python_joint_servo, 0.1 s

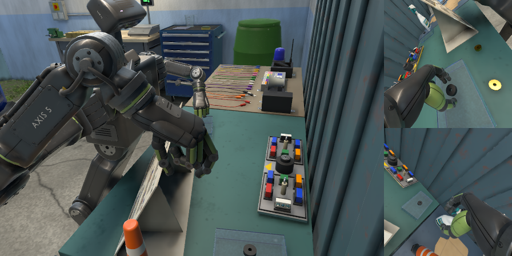R joints 110 82 -68 101 97 -93 7, 403 -417 383, 1 0 -100, 96 26 0, 35, tips 15 22 124, 24 72 125, 7 72 125, -10 40 66, -22 39 60. L joints 102 127 -118 134 107 -65 -70, 181 349 69, 0 0 -100, -36 93 0, 48, tips 15 -15 124, 24 -78 126, 6 -79 125, -10 -40 66, -22 -40 59. Torso joints 464. Base. Camera 543 -759 660, -30 83 -48, 95 31 -5
right.servo_j([1.918, 1.435, -1.188, 1.763, 1.702, -1.625, 0.115])
right.gripper.move(0.035)
right.move_thumb(0.015, 0.022, 0.124)
right.move_index(0.024, 0.072, 0.125)
right.move_middle(0.007, 0.072, 0.125)
right.move_ring(-0.010, 0.040, 0.066)
right.move_little(-0.022, 0.039, 0.060)
left.servo_j([1.784, 2.216, -2.068, 2.330, 1.862, -1.137, -1.216])
left.gripper.move(0.048)
left.move_thumb(0.015, -0.015, 0.124)
left.move_index(0.024, -0.078, 0.126)
left.move_middle(0.006, -0.079, 0.125)
left.move_ring(-0.010, -0.040, 0.066)
left.move_little(-0.022, -0.040, 0.059)
torso.move(0.464)
base.move(0.000, 0.000, 0.000)

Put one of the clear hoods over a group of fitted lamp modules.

right.gripper.move(0.036)
right.move_thumb(0.015, 0.021, 0.124)
right.move_index(0.024, 0.071, 0.125)
right.move_ring(-0.010, 0.041, 0.066)
right.move_little(-0.021, 0.039, 0.060)
left.servo_j([1.779, 2.211, -2.089, 2.328, 1.844, -1.117, -1.220])
left.move_thumb(0.015, -0.016, 0.124)
left.move_index(0.023, -0.079, 0.125)
left.move_ring(-0.010, -0.040, 0.065)
left.move_little(-0.021, -0.040, 0.059)
